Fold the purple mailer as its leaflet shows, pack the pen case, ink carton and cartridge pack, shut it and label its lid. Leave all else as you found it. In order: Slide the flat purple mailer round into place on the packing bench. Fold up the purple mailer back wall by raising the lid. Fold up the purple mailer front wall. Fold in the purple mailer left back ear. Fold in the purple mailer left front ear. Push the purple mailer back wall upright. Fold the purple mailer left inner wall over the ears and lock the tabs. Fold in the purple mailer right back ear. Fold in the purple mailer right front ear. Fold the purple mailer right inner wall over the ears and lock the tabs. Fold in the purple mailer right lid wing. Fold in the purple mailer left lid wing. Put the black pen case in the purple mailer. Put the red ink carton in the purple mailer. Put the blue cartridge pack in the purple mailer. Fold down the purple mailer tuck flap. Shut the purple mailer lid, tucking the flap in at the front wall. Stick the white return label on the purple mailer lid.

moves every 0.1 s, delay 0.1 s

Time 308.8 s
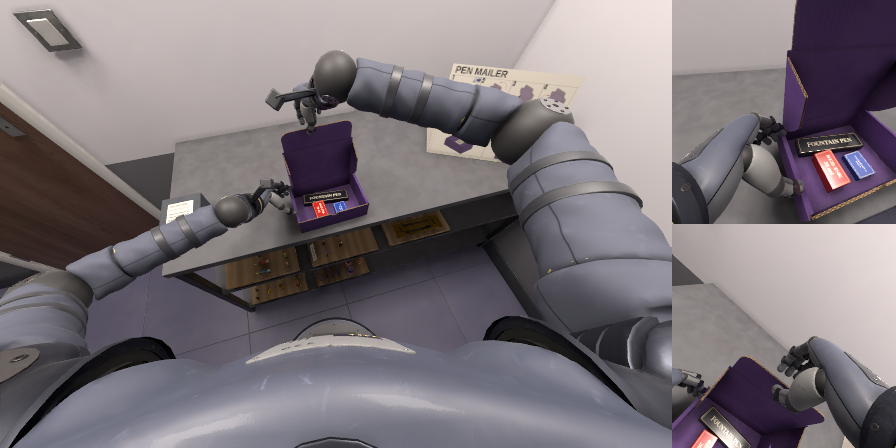C560 R481593377492598516458482589021t516530623i521566625m504567625r487566622l472568610e572557322 L463644355559579517531497405073t516497624i521409625m504410626r487409622l473407608e382594270 E497560

R499510503t499501501i500497500m500496500
R499508502t500502500m500499500
R499505502t502518494i500492498m500496499
Rt501504499i500499500m500499500 Lt497499501i497501501
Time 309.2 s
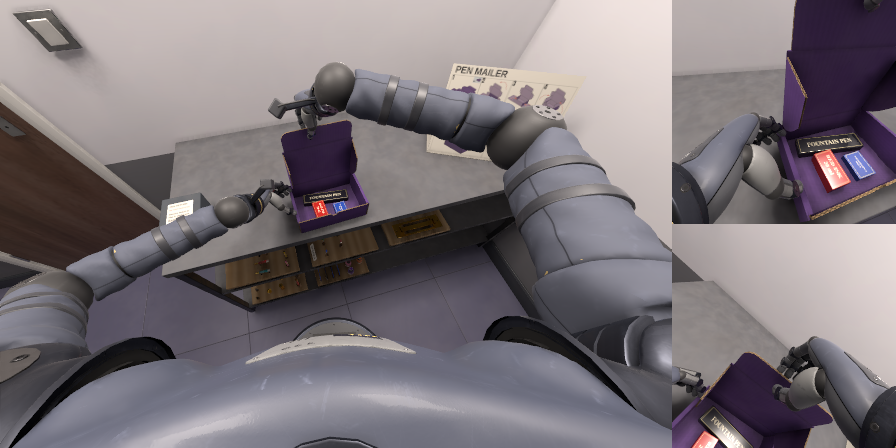C560 R481597378492598516458482589016t515532624i521563625m504563625r487563622l472565610e572559322 L463644355559579517531497405073t514497624i521409625m504410626r487409622l473407608e382594270 E497560

Rt501511496i500495498m500496499r500497500l500497500
Rt499489503i500505501m500497501r500495500l500494500
Rt499490503m500497501r500495500l500494500
Ri500505502m500497501r500495500l500494500 Lt499499500i499498500
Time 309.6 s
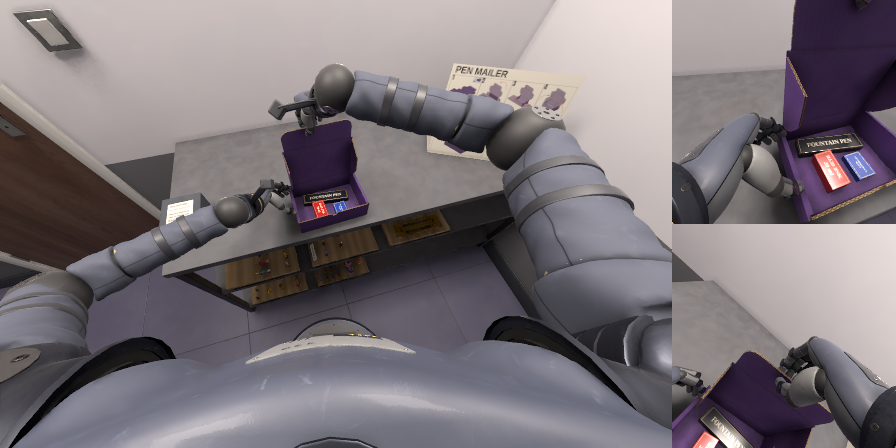C560 R481597378492598516458482589004t516541621i521559624m504559624r487560622l472562610e572559322 L463644355559579517531498405073t514497625i521409626m504410626r487409622l473407608e383594270 E497560

Ri500503501m500495500r500495500l500494500 Lt500494500i500501500m500501500
Rm500495500r500494500l500495499 Lt501490500i500503500m500502500
Rm500495500 Lt500488500i499504500m500503500
Rt501507498i500496499m500499499r500501500l500502500
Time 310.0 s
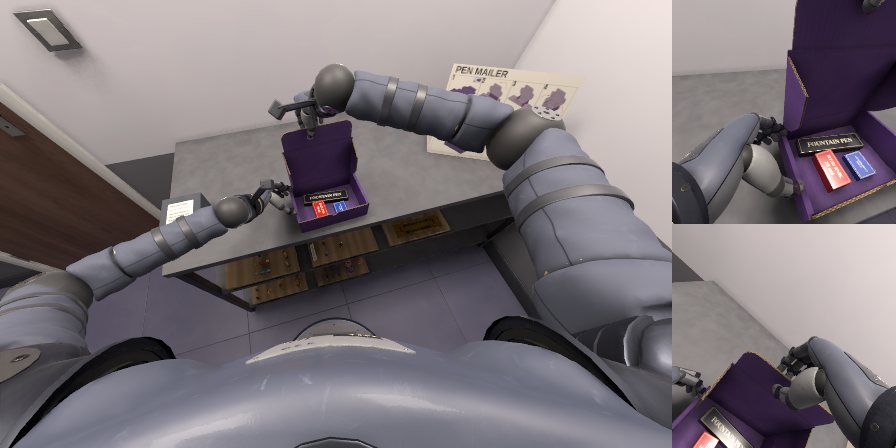C560 R481597378492598516458482589014t515531624i521565625m504555625r487554622l472554609e572559322 L463644355559579517531497405072t516496625i522409626m504411626r487409622l473407608e383594270 E497560

Rt502521493i499488496m500496497r500502500l500502500 Lt499493500i498504500m501500500
Rt504532486i499482494m501493496 Lt499496500i498503500
Rt503528486i499485494m501492495 Lt499498500m500498500
Rt503524488m501488494r500499500 Lt499499500i498502500
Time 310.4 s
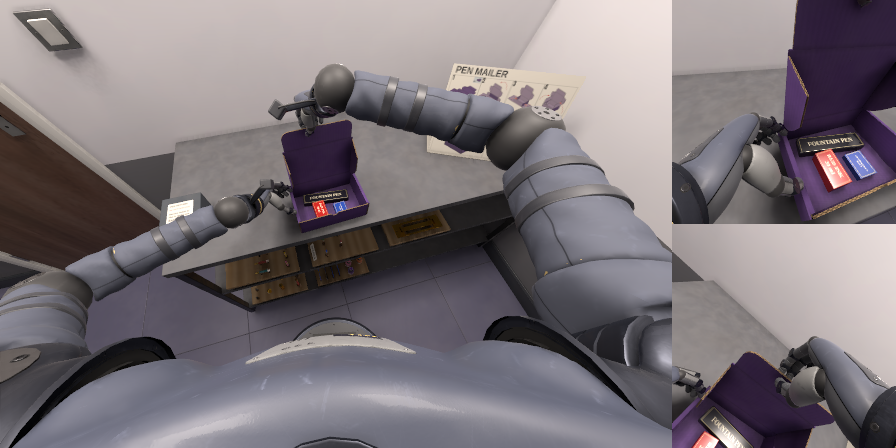C560 R481597378492598516458482589000t516542621i520556623m504554625r487554622l472555609e572559322 L463644354559579517531497405069t516495624i523409626m504412626r487409622l473407608e383594270 E497560

Ri500488495m500487493l500499500 L500509500498499501500i498501500
R501501499504500502500i500487495r500498500 Lt499499500m500499500
R503502495511500505500t503524488i500486495m502486493r500497499l500498500 Lt499500500
R505504493515500507500r501494497
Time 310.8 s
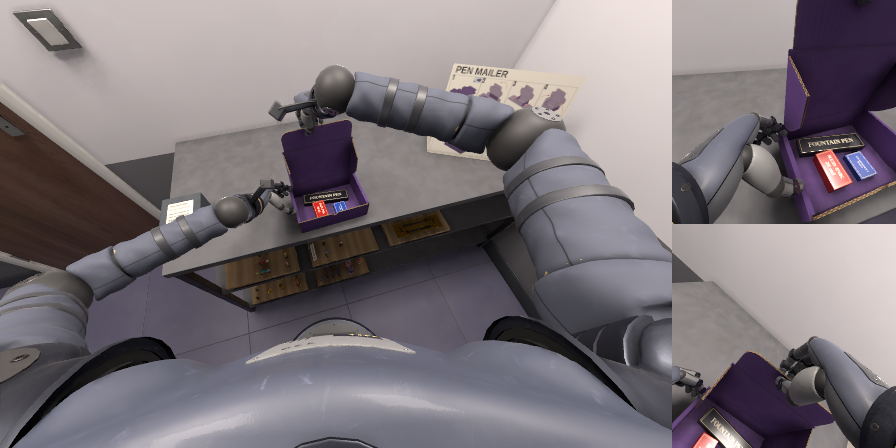C560 R481597377491598519458479588000t516543621i520556623m501553625r487553622l472555609e573560322 L463644355559579517531497405071t516496624i523410626m504411626r487409622l473407608e383594270 E497560

R505505492516500508500 L501508499
R504506492517501508500 Li498500500
R504506493517501508500
R504507493516500509500e513525487
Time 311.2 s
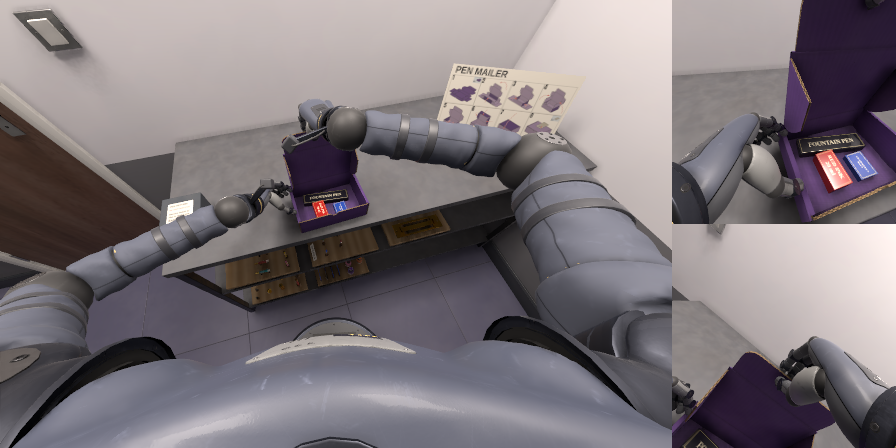C560 R482597374481589542461454580000t516543622i520556624m502553625r487552622l472554609e581569318 L463644355559579517532497405071t516496624i523410626m504410626r487409622l473407608e383594270 E497560

R504508493516500509500 Lt499500500
R504510493516501509500t502525487i500485493m503486492r501496498l501497499
R504513493516501509500
R504516493516501509500 Li498500500
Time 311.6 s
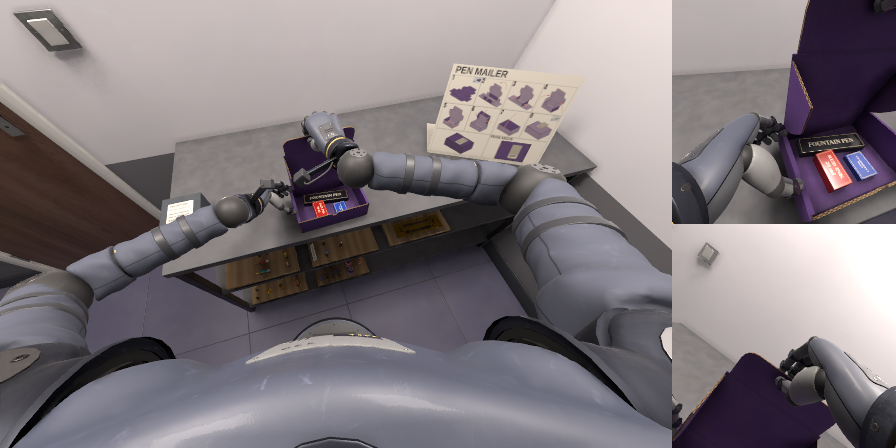C560 R483598371470572562468431565000t516543622i521556624m502553625r487553622l472555609e586580312 L463644355559579517532497405071t516496624i523410626m504410626r487409622l473407608e383594270 E497560

R504518494516501509500e501532480
R503522495516501509500e499529481
R502526497515501509500t501524488m504485492
R502530498515501509500
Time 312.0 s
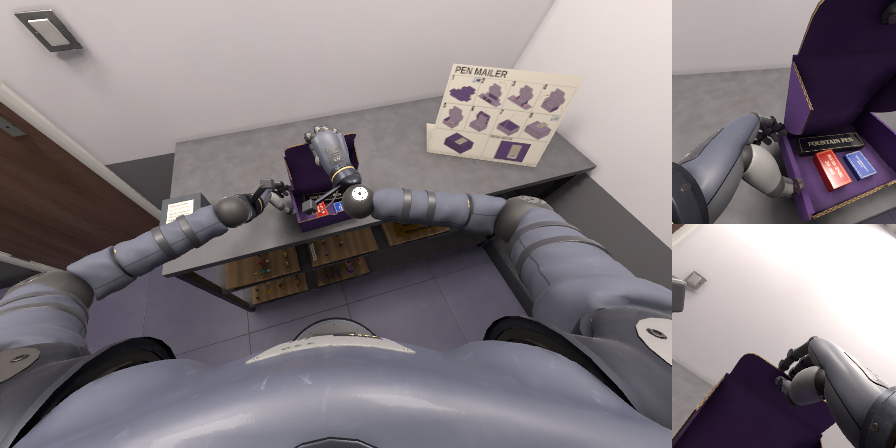C560 R484600368463549579477413544000t516544621i522556624m501553625r487553622l472556610e587592304 L463644355559579517532497405070t516495624i523409626m504410626r487409622l473407608e383594271 E497560

R502530498515501509500t501522489m503485492l500497499
R500528502512500508500t500512495i499494498m500492496r500498499l499500500
R498527509508500505500t500501500i500501501m498499500r500501500l499503501
R497524512504500503500t500500499i500503501m499501500r500502500l500504501
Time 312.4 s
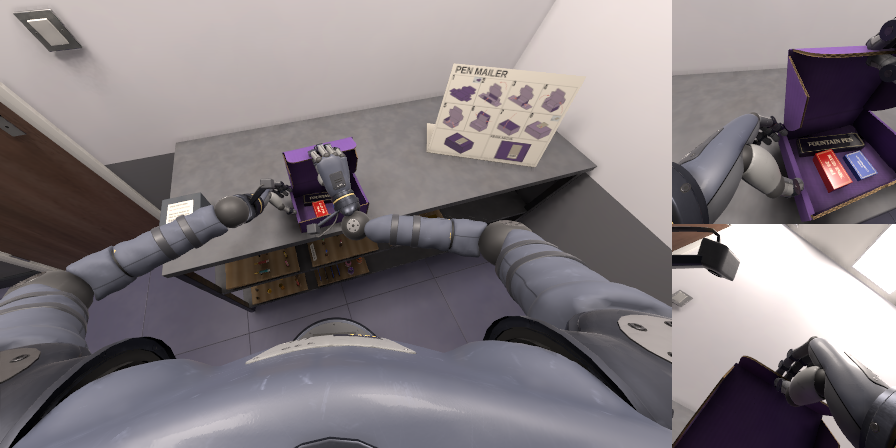C560 R485609366459526587488403523000t516541622i522554623m504554625r488553622l473553609e583602298 L463644355559579517532497405071t516495624i523409626m504410626r487409622l473407608e383594271 E497560

R498519510t500502498i500502500m499499499r501500500
R499515508m500498499r500499500
R499514507t500501499i500503500m500499499r500501500l500503500
R500512506t500496500i500507500m500505498r500507499l500508500
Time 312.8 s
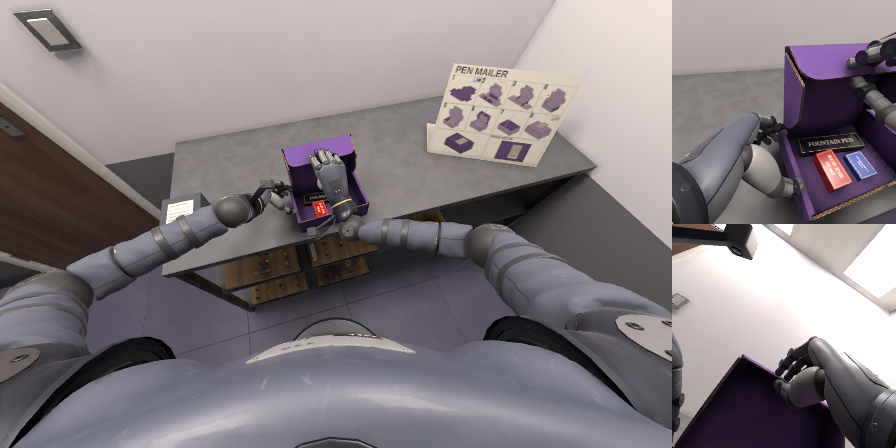C560 R484616369458520588491402518006t516538622i522557624m502560627r487557623l473557610e578605298 L463644355559579517532497405071t516495624i523410626m504410626r487409622l473407608e383594270 E497560

Rt500494501i499507501m501504498r500508498l499508500
Rt499493502i499503501m501502497r500506499
Rt499496502m502499498r500503499
Rm502497499r500499500
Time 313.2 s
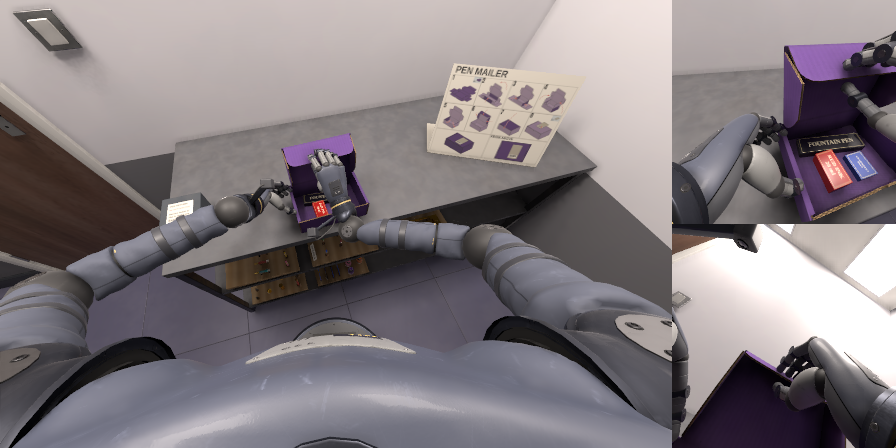C560 R484617369458521588491402518018t515533623i522565625m502567625r487565621l472565610e577605297 L463644355559579517532497405071t516496624i523410626m504410626r487409622l473407608e383594270 E497560

Ri499499500m502496499
Rm501495499r500498501
Rm501495499
Rm500495500
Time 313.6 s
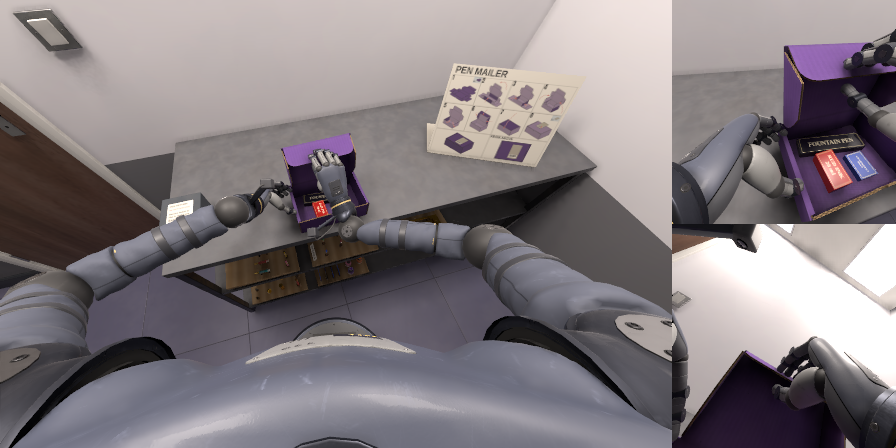C560 R484617369458521588491402519019t515531625i521565625m505565625r487564622l472565610e578605297 L463644355559579517532497405071t516496624i523410626m504410626r487409622l473407608e383594270 E497560

Rm500495500r500499500
Ri500499500m500494499
R500504503
Rt500499500i500501500m500495498r500501500l500501500
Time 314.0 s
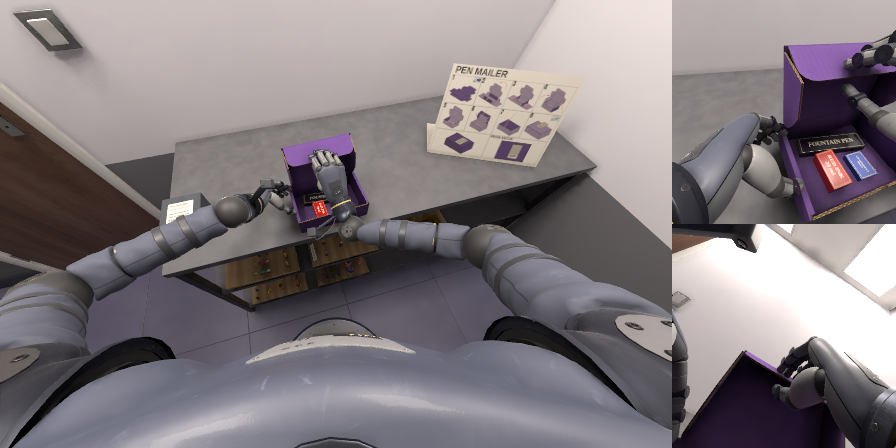C560 R484617369458521588491402519018t515531625i521564625m505564626r487563622l472565610e578605297 L463644355559579517532497405071t516496624i523410626m504410626r487409622l473407608e383594270 E497560

R501501501497500498500t500497500i500503500m500497498r500503500l500503500
R502495497492500496500t500499500i500501500m500496498r500501500l500501500e513493501
R503491495489501495500t500495500i500504500m500501499r500504500l500505500
R504490493488501494500t500499500i501500500m499499499r500501500l500501500
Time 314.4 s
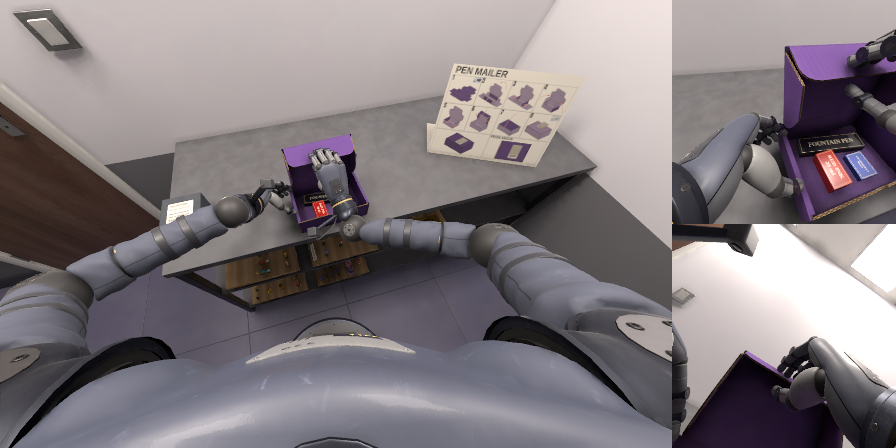C560 R484616368459528587488404525021t515529625i521566625m505564625r487565622l472567610e580604297 L463644355559579517532497405071t516496624i523410626m504410626r487409622l473407608e383594270 E497560

R504489495487500494500t500494500i500505500m499506500r500506500l500506500
R502488498486500494500t500499500i500501500m499503500r500501500l500501500
R501488500485500493500t500494500i500506500m500508500r500506500l500506500
R501488500485500493500t501499500i500501500m500504500r500501500l500500499e507481513
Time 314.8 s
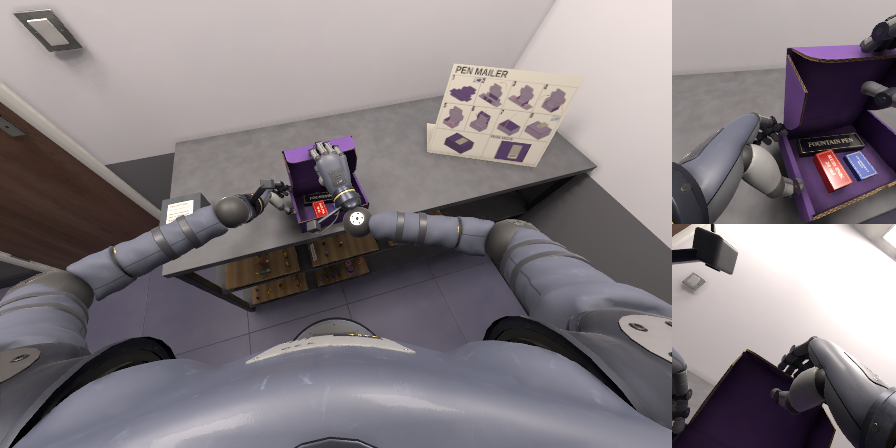C560 R485611365463548579479412544030t514525625i521569625m504569625r487569622l472572610e586600298 L463644355559579517532497405071t516496624i523410626m504410626r487409622l473407608e383594270 E497560

R500486501485500493500t501493500i500506500m500507500r500507500l500506500
R499486503484500493500t500499500i500501500m500501501r500501500l500501500
R498484505484501493500t500494500i500506500m500504501r500506500l500507500
R497482507484502493500t500499500i500501500m501500500r500501500l500501500
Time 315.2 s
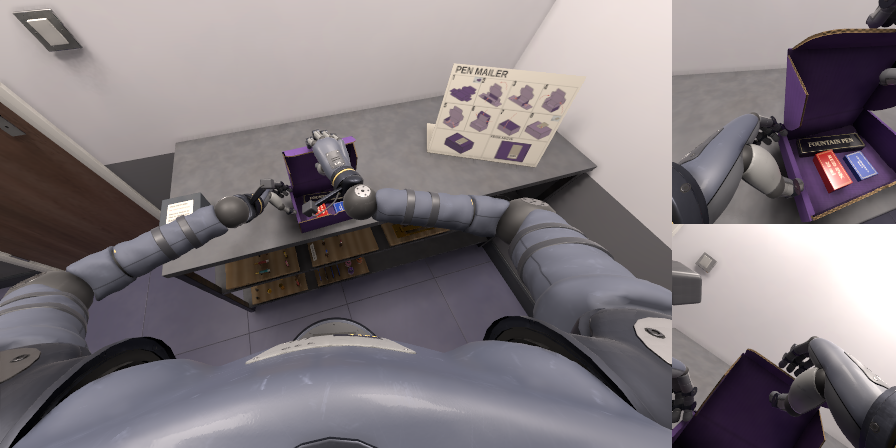C560 R486605365469569566471427562039t515520625i521574626m504575625r487574622l472576609e588591304 L463644355559579517532497405071t516496624i523410626m504410626r487409622l473407608e383594270 E497560

R495481508484502492500t500494500i500505500m500505500r500506500l500506500
R494482509484501492500t500495500e487467522
R495484511484501493500e486467520
R495485514484501493500
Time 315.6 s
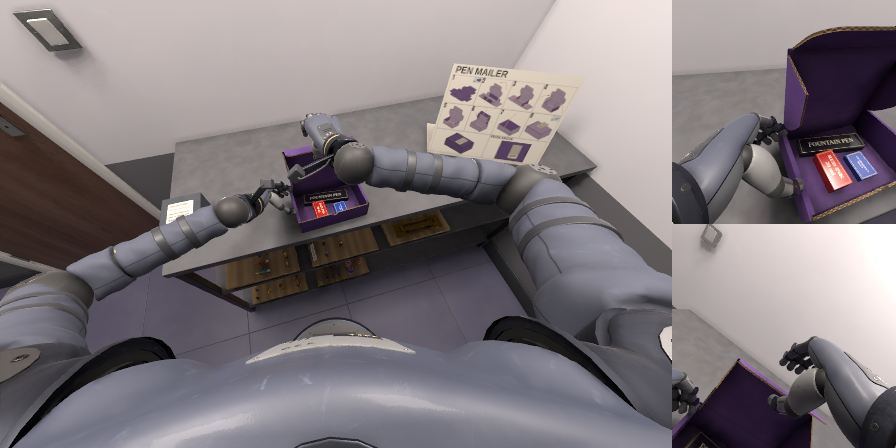C560 R484598367479585549465447577050t515515625i521579626m504579625r487580622l472582610e584579313 L463644355559579517532497405071t516496624i523410626m504410626r487409622l473407608e383594270 E497560

R494487516484501493500
R494489518484500493500
R495492514488500496500
R498497507494500498500
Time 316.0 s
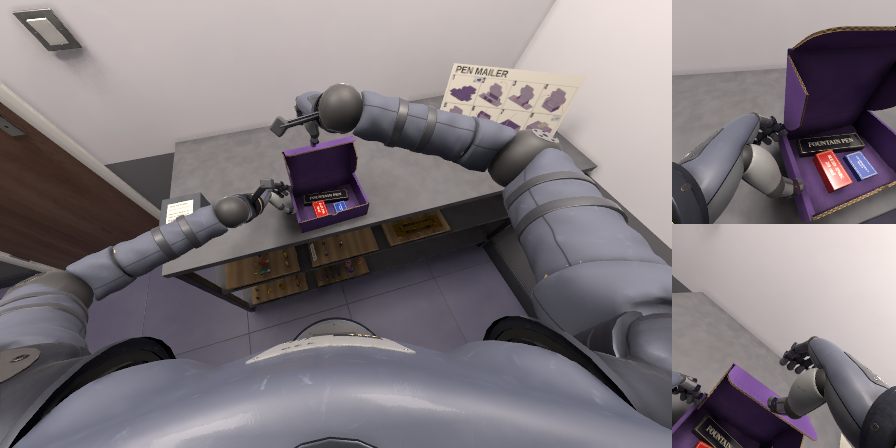C560 R482592373489595528462470587051t515514625i521580626m504580626r487581622l472582609e576567320 L463644355559579517532497405071t516496624i523410626m504410626r487409622l473407608e383594270 E497560

R500501502
hold
hold
R499505506498500500500
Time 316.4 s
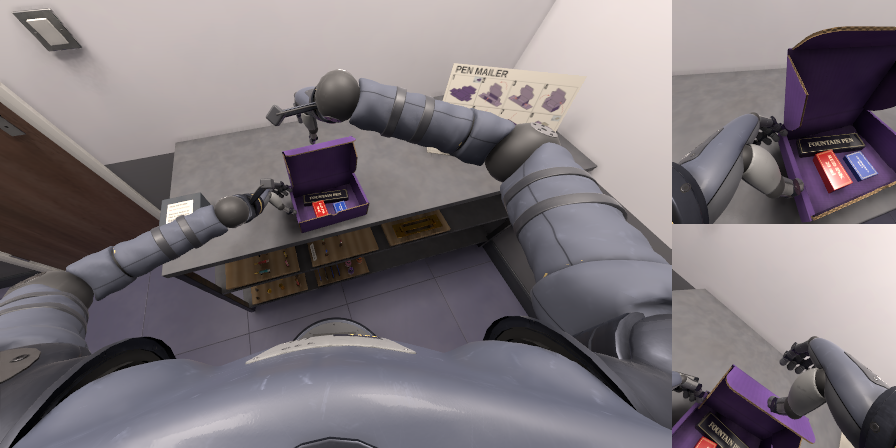C560 R482592373490596525462473588051t515514625i521580626m504580626r487581622l472582609e574565321 L463644355559579517532497405071t516496624i523410626m504410626r487409622l473407608e383594270 E497560

R496512513496500499500
R496517513494500498500
R498519507493500497500e491499502
R501518498494500497500
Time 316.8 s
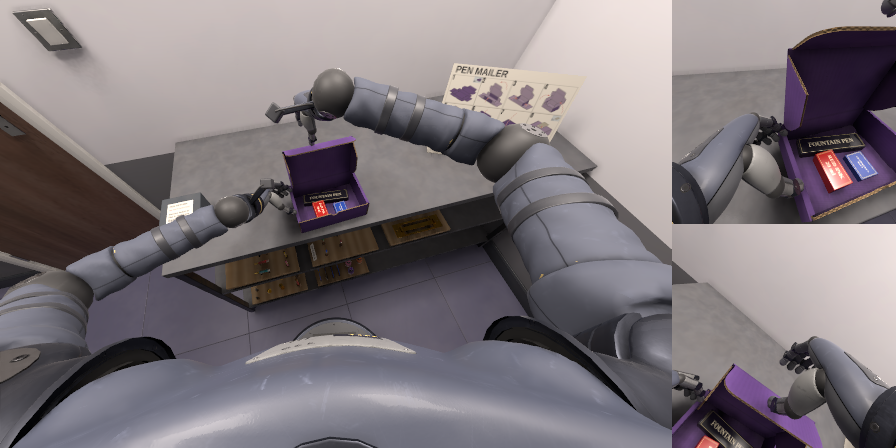C560 R480597377492598518461480590051t515514625i521580626m504580626r487581622l472582609e571565321 L463644355559579517532497405071t516496624i523410626m504410626r487409622l473407608e383594270 E497560

R505515489
R506513484498500499500
R507512483
R506513483
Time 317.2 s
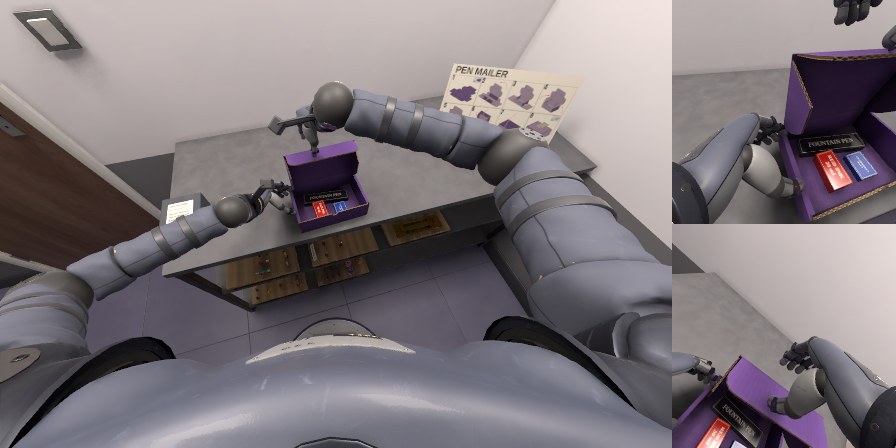C560 R482603371494599514461485591051t515514625i521580626m504580626r487581622l472582609e572567321 L463644355559579517532497405071t516496624i523410626m504410626r487409622l473407608e383594270 E497560

R506514483499500500500
R506515484
R505516486
R504519489t500498500
